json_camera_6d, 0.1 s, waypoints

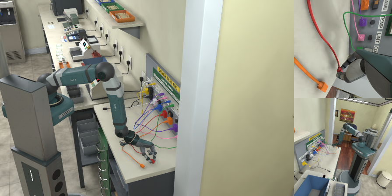R 28 346 1725, 37 91 -18, 85 -25 45, 0, tips 16 36 124, 16 59 126, 6 44 66. Base. Camera 2007, 0 -87 -50
{"arm": {"position": [0.028, 0.346, 1.725], "rotation": [-0.368, 0.323, 0.872, 0.855, -0.252, 0.454], "gripper": 0.000, "thumb": [0.016, 0.036, 0.124], "index": [0.016, 0.059, 0.126], "middle": [0.006, 0.044, 0.066]}, "base": [0.000, 0.000, 0.000]}

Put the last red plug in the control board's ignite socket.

{"arm": {"position": [0.018, 0.322, 1.719], "rotation": [-0.364, 0.326, 0.872, 0.856, -0.252, 0.452], "gripper": 0.000, "thumb": [0.017, 0.050, 0.119], "index": [0.018, 0.043, 0.120], "middle": [0.006, 0.044, 0.064]}, "base": [0.000, 0.000, 0.000]}
